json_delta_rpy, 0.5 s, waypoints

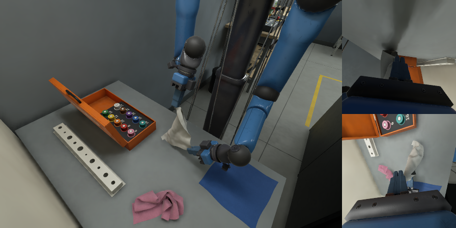R 348 -49 269, 39 -1 -92, -92 1 -39, 1. L 372 71 81, 2 -79 -61, 100 0 3, 2. Base. Camera 772 252 701, -58 -44 -69, -63 77 4

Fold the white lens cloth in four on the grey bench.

{"right": {"position": {"x": -2.9, "y": -14.6, "z": -4.7}, "grip": 0.00}, "left": {"position": {"x": -8.7, "y": 27.2, "z": 38.6}, "rotation": {"roll": 13.5, "pitch": -5.3, "yaw": 0.3}, "grip": 0.00}, "base": {"forward": 0.0, "left": -0.2, "turn_left": 0.0}}
